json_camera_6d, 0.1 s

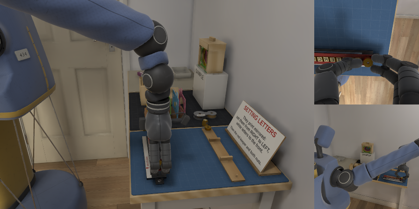R 3 174 689, 0 91 41, 10 41 -91, 21, tips 0 -22 158, 15 21 160, -15 21 160. Base. Camera 481, 0 -91 -41
{"arm": {"position": [0.003, 0.174, 0.689], "rotation": [0.995, -0.040, 0.087, 0.096, 0.411, -0.906], "gripper": 0.021, "thumb": [0.000, -0.022, 0.158], "index": [0.015, 0.021, 0.160], "middle": [-0.015, 0.021, 0.160]}, "base": [0.000, 0.000, 0.000]}

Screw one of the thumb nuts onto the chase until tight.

{"arm": {"position": [0.002, 0.175, 0.689], "rotation": [0.967, -0.106, 0.233, 0.256, 0.401, -0.880], "gripper": 0.017, "thumb": [0.000, -0.020, 0.158], "index": [0.015, 0.019, 0.159], "middle": [-0.015, 0.019, 0.159]}, "base": [0.000, 0.000, 0.000]}
